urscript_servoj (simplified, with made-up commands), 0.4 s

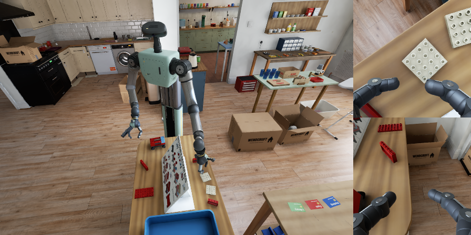R joints -8 30 -45 110 7 -30 107, 461 -36 919, 70 43 -57, 55 -84 3, 47, tips 0 -33 144, 23 102 129, 0 31 146, -23 102 129. L joints 6 18 28 76 -8 -81 155, 445 600 856, 2 26 -97, 100 -5 1, 33, tips 0 26 129, 23 -102 130, 0 -24 131, -23 -103 129. Torso joints 921. Base. Camera 1146 782 1883, -69 -40 -61, -48 88 -3
right: servoj([-0.1329, 0.5256, -0.7828, 1.9175, 0.1267, -0.5315, 1.8695])
right: rq_move(161)
right: set_thumb([0.000, -0.033, 0.144])
right: set_index([0.023, 0.102, 0.129])
right: set_middle([0.000, 0.031, 0.146])
right: set_ring([-0.023, 0.102, 0.129])
left: servoj([0.0960, 0.3226, 0.4894, 1.3280, -0.1376, -1.4179, 2.7107])
left: rq_move(188)
left: set_thumb([0.000, 0.026, 0.129])
left: set_index([0.023, -0.102, 0.130])
left: set_middle([0.000, -0.024, 0.131])
left: set_ring([-0.023, -0.103, 0.129])
set_torso([0.921])
set_base([0.000, 0.000, 0.0000])

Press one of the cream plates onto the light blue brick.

right: servoj([-0.1356, 0.5274, -0.7831, 1.9208, 0.1294, -0.5309, 1.8676])
right: rq_move(160)
right: set_index([0.023, 0.103, 0.130])
right: set_ring([-0.023, 0.103, 0.130])
left: servoj([0.2438, 0.3584, 0.4366, 1.0352, 0.0553, -1.2776, 2.5907])
left: rq_move(187)
left: set_thumb([0.000, 0.027, 0.129])
left: set_index([0.023, -0.103, 0.129])
